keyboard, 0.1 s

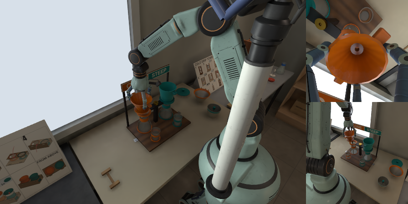R -63 575 710, -1 100 0, -65 -1 -76, 101, tips 0 -63 147, 49 28 147, -48 28 147. Base. Camera 841, 0 64 77, 100 0 0

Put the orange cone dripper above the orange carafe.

> d2 f6 w8 e1 x15
